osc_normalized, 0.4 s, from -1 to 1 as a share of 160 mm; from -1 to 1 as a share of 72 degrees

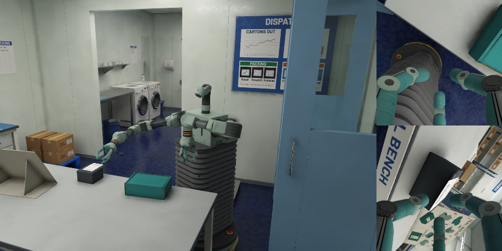R 693 -313 892, 80 45 -40, 35 20 92, 36, tips 0 -26 146, 22 13 147, -23 13 147. L 374 209 980, 0 1 -100, 100 8 0, 36, tips 0 26 146, 22 -13 146, -22 -13 146. Base. Camera 1404 1405 1619, -63 -73 -26, -76 65 1

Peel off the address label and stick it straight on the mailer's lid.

[0.151, 0.089, -0.015, 0.000, 0.000, 0.000, 0.49, 0.000, 0.000, 0.000, 0.000, 0.000, 0.000, 0.000, 0.000, 0.000, 0.000, 0.000, 0.000, 0.000, 0.000, 0.000, 0.49, 0.000, 0.000, 0.000, 0.000, 0.000, 0.000, 0.000, 0.000, 0.000, 0.000, 0.000, 0.000]
